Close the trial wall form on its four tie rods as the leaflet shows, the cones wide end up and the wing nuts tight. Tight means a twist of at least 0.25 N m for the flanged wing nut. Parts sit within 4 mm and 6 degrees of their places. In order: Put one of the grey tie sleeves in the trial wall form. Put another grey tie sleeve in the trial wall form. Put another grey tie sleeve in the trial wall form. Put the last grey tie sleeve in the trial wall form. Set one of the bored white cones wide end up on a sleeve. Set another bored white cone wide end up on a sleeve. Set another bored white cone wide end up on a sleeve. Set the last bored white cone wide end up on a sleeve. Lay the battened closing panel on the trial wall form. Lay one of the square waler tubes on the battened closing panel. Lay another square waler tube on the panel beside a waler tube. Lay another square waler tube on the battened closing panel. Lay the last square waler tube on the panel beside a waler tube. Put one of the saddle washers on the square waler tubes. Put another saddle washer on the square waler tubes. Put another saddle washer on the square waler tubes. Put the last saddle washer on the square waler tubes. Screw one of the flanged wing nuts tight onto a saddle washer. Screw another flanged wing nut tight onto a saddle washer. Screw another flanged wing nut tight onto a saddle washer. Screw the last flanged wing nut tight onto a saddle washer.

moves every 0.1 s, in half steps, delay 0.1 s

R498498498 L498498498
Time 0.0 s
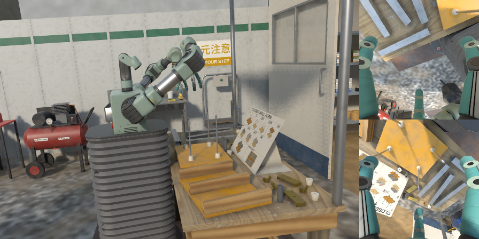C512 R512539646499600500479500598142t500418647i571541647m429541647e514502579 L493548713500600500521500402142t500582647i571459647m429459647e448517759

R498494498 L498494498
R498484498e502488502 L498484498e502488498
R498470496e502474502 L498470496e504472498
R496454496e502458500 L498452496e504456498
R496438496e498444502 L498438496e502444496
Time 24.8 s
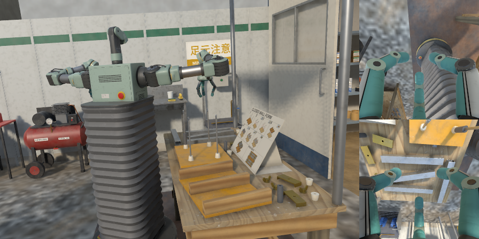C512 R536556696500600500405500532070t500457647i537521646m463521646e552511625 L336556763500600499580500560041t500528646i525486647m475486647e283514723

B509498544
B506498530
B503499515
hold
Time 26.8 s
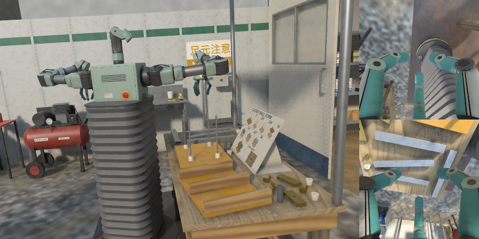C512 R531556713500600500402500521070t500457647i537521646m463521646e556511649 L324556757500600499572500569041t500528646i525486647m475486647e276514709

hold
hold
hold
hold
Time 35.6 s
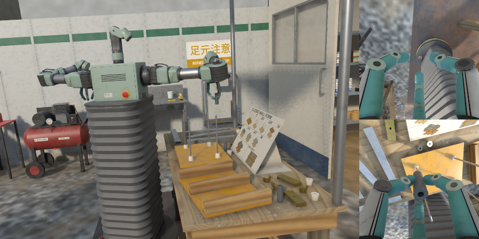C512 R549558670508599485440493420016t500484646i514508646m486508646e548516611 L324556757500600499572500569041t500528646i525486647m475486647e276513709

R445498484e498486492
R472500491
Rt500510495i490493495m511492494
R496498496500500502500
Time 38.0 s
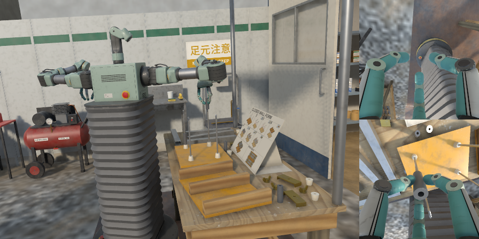C512 R536564667508599490438497422016t500484646i515508646m486508646e545516605 L324556757500600499572500569041t500528646i525486647m475486647e276514709

R502550496514502512500
R502562496513502518500e479538465
R504570498499502526500
R506572502479500533500
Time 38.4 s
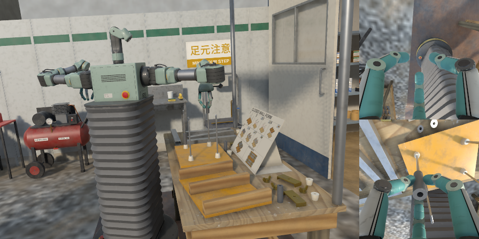C512 R537572667501600495438497422016t500484646i515508646m486508646e543519601 L324556757500600499572500569041t500528646i525486647m475486647e276514709

R508572508463500537500t500511495i491493496m510491494
R508572510453500540500
R508572508449500542500m512491493
R506574506451500540500
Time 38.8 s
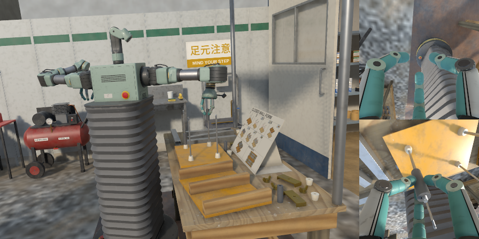C512 R537583667482596477441470425016t500486645i515510647m485507647e547520609 L324556757500600499572500569041t500528646i525486647m475486647e276514710

R506584504463500531500t500508496i489490493m513494493
R504598502477500519500
R502610498488500508500
R500614496t500505498m513494493
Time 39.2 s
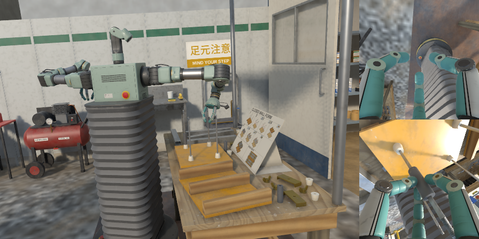C512 R537596668466585459448447433016t500488644i516510648m485507647e553520625 L324556757500600499572500569041t500528646i525486647m475486647e276514709

R500606496
R500590496i487489492m514495493
R500570496
R500552496t500504499i490492495m511497495
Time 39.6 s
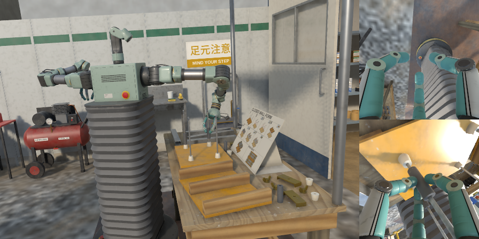C512 R537613668466584457448446434016t500488644i517510648m486507647e555522634 L324556757500600499572500569041t500528646i525486647m475486647e276514709

R500532496500500500500t500501499i497497498m504499498
Rt500499500i501500500m499500500
Rt500497500i502501500m498500500
Rt500495501i502501500m497500500
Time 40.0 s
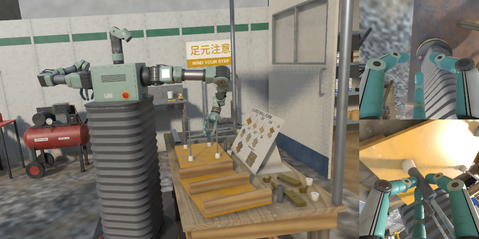C512 R537618668466584457448445434018t500487644i518511648m484508647e556524638 L324556757500600499572500569041t500528646i525486647m475486647e276514709

Rt500495501i503502500m497502500
Rt500488501i507504499m491506499
Rt500489501i505503499m493506499
Rt500492501
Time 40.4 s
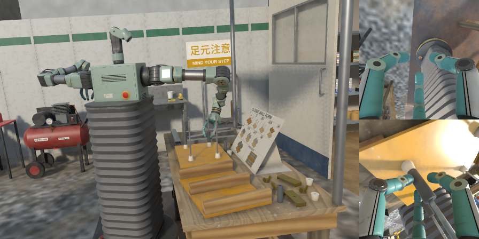C512 R538618667466584457448445434033t500477645i522513647m478511647e556524638 L325556757500600500572500569041t500528646i525486647m475486647e276514709

Rt500497501m499502500
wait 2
R506488510
R517474521
R531454541
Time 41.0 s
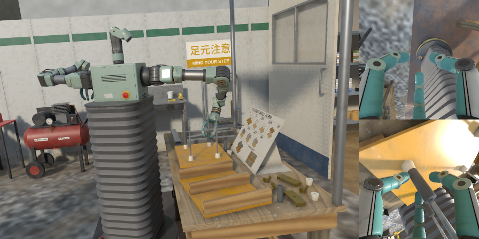C512 R538618668466584457448445434040t500472646i524514647m476514646e556524638 L324556757500600499572500569041t500528646i525486647m475486647e276514709

R542436555
R542420555502500498500
R533410543
R521416525506500496500
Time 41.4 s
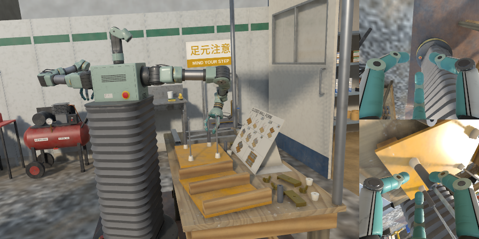C512 R543610675466584458448446434040t500472646i524514647m476514646e556523641 L324556757500600499572500569041t500528646i525486647m475486647e276514709

R508426510508500494500
R500432500514500490500
R498430496518500485500
R498426496521500483500
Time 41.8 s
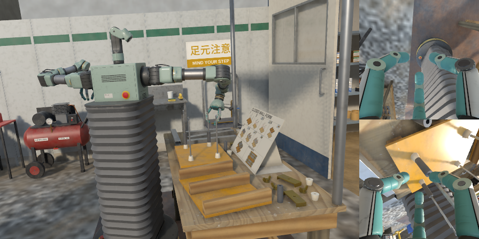C512 R546598679469587461446450432040t500472646i524514647m476514646e555521636 L324556757500600499572500569041t500528646i525486647m475486647e276514709

R498426496521500481500e488502438 Le500500504
R498434496521500483500
R496442496519500483500
R496450496518500485500
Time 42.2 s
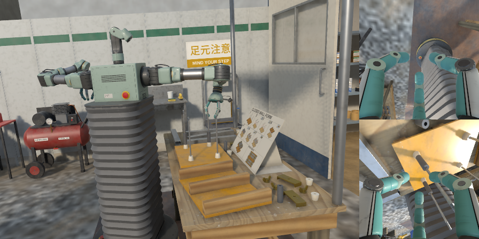C512 R546587679477593472442464427040t500472646i524514647m476514646e554520626 L324556757500600500572500569041t500528646i525486647m475486647e276514709

R498452496518500485500
R498442496520500485500
R498432496523500483500
R496428496523500481500
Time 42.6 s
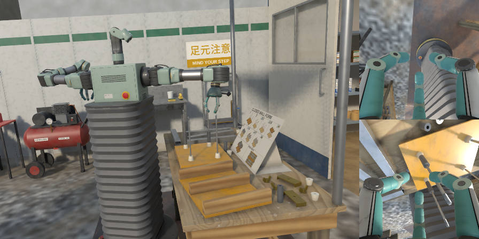C512 R546580679485597481440476424040t500472646i524514647m476514646e552521619 L324556757500600499572500569041t500528646i525486647m475486647e276514709

R496430494521500481500e485508464
R498434496519500483500
R498436496518500487500
R498442498514500490500
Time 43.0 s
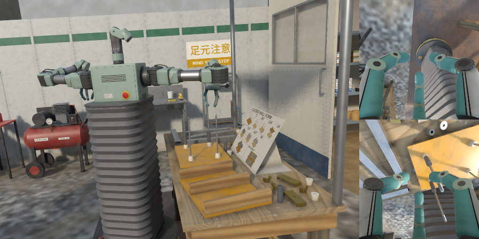C512 R546569679495600493438491422040t500472646i524514647m476514646e549522613 L324556757500600500572500569041t500528646i525486647m475486647e276513709

R498446498510500492500
R498460498
hold
hold
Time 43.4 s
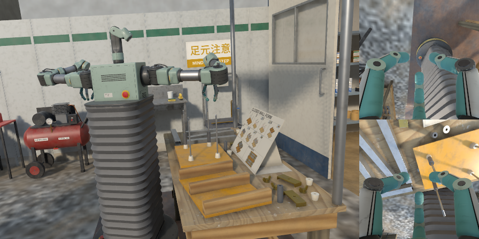C512 R546561679500600500438500422040t500472646i524514647m476514646e548521611 L324556757500600499572500569041t500528646i525486647m475486647e276513709

hold
hold
hold
B496499500
B489496500
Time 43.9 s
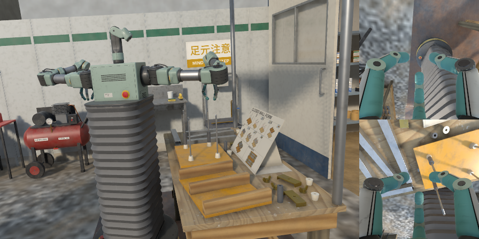C512 R546560679500600500438500422040t500472646i524514647m476514646e548521612 L324556757500600499572500569041t500528646i525486647m475486647e276513709

R500498494502500500500 B480493500
B472491500
B464489500
B457486500
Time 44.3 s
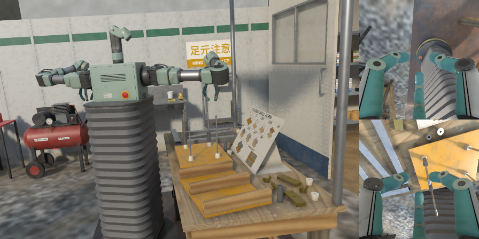C512 R547560670500600500438500422040t500472646i524514647m476514646e549521603 L325556748500600499572500569041t500528646i525486647m475486647e276513701

B451483500
B445481500
B440480500
B435479500
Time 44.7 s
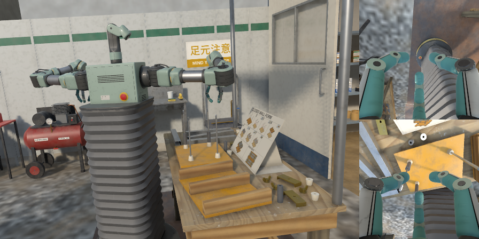C512 R549560648500600500438500422040t500472646i524514647m476514646e551521583 L328556726500600499572500569041t500528646i525486647m475486647e279513681

B432478500
B430477500
B429476500
B428476500
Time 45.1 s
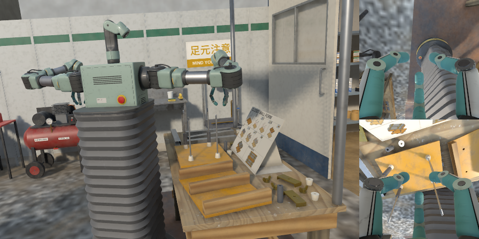C512 R553560618500600500438500422040t500472646i524514647m476514646e554521555 L331556697500600500572500569041t500528646i525486647m475486647e282513653

B429476500
B431477500
B433478500
B437479500
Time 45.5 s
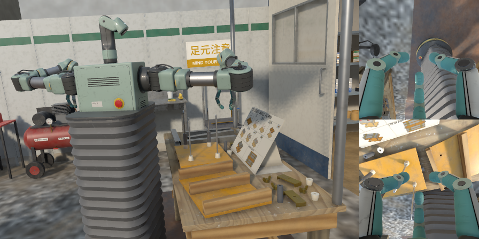C512 R556560588500600500438500422040t500472646i524514647m476514646e558521525 L335556667500600500572500569041t500528646i525486647m475486647e286513623

B441481500
B447483500
B453485500
B460486500
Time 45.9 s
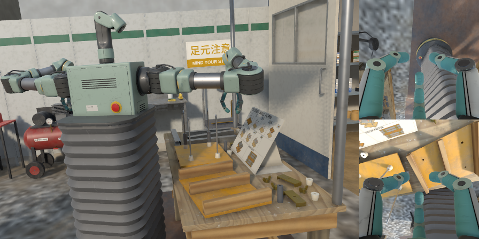C512 R559560563500600501438500422040t500472646i524514647m476514646e561521499 L338556642500600500572500569041t500528646i525486647m475486647e288513597

B467489500
B475492500
B484495500
B492497500
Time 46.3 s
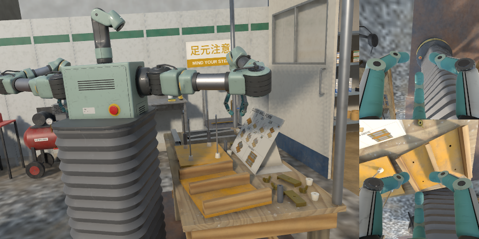C512 R561560550500600501438501422040t500472646i524514647m476514646e563521484 L339556628500600500572500569041t500528646i525486647m475486647e290513582

hold
hold
hold
hold
